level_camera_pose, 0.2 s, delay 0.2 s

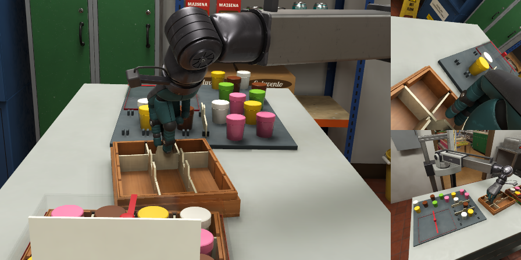R -45 303 799, 4 100 4, -35 -2 94, 14, tips 15 33 122, 23 61 123, 6 61 123, -9 30 73, -18 31 65. Base. Camera 1240, 1 33 94, 100 -3 0
R489576450504600504465498594014t500500500i500500500m500500500r500500500l500500500 B500500500

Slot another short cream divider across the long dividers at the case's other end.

R491565456503600503458498591016t500499500i500502500m500502500r500501503l500500505
